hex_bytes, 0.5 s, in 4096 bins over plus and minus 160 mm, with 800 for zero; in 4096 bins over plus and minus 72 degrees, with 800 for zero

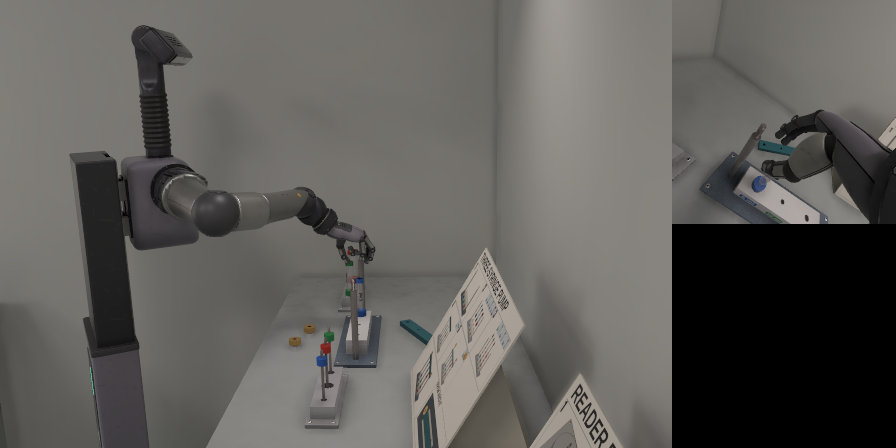R 32 431 1581, 14 95 29, 99 -11 -13, 33, tips 13 17 105, 20 62 105, 6 62 105, -9 34 55. Base. Camera 604, -1 21 98, 100 4 0

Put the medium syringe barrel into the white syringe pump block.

A447EF6B07BA72E609985800800800800800800800800800800800800800800800
